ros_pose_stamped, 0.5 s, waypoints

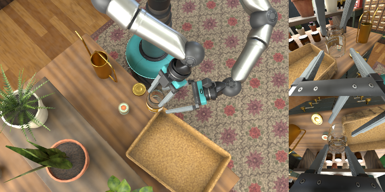R 489 -25 192, 26 -38 -89, 83 56 1, 52. L 482 19 131, 12 -94 -31, -99 -12 -1, 80. Camera 735 -73 985, -30 1 -95, 0 100 1
right_pose: {position: {x: 0.4894, y: -0.0252, z: 0.1917}, orientation: {x: 0.457, y: 0.857, z: -0.108, w: 0.212}}
right_gripper: {position: 0.0523}
left_pose: {position: {x: 0.4824, y: 0.0187, z: 0.1308}, orientation: {x: 0.602, y: -0.539, z: 0.443, w: 0.387}}
left_gripper: {position: 0.0800}

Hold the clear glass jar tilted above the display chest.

right_pose: {position: {x: 0.4892, y: -0.0250, z: 0.1923}, orientation: {x: 0.457, y: 0.857, z: -0.108, w: 0.212}}
right_gripper: {position: 0.0430}
left_pose: {position: {x: 0.4904, y: -0.0282, z: 0.1335}, orientation: {x: 0.603, y: -0.539, z: 0.444, w: 0.386}}
left_gripper: {position: 0.0400}
